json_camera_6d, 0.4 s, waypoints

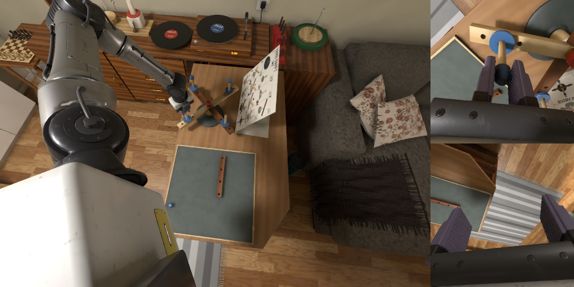R 455 270 315, 0 38 92, 41 84 -35, 94. L -151 -164 845, 0 38 93, 79 -56 23, 21. Base. Head 66 68. Camera 907, 0 -38 -92
{"right": {"position": [0.455, 0.270, 0.315], "rotation": [0.913, -0.378, 0.154, 0.408, 0.844, -0.347], "gripper": 0.094}, "left": {"position": [-0.151, -0.164, 0.845], "rotation": [-0.608, -0.735, 0.301, 0.794, -0.565, 0.226], "gripper": 0.021}, "base": [0.000, 0.000, 0.000], "head": [1.150, 1.181]}

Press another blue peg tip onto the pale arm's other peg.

{"right": {"position": [0.454, 0.271, 0.314], "rotation": [0.913, -0.378, 0.154, 0.408, 0.844, -0.348], "gripper": 0.094}, "left": {"position": [-0.151, -0.162, 0.846], "rotation": [-0.608, -0.732, 0.307, 0.794, -0.562, 0.231], "gripper": 0.000}, "base": [0.000, 0.000, -0.001], "head": [1.149, 1.181]}
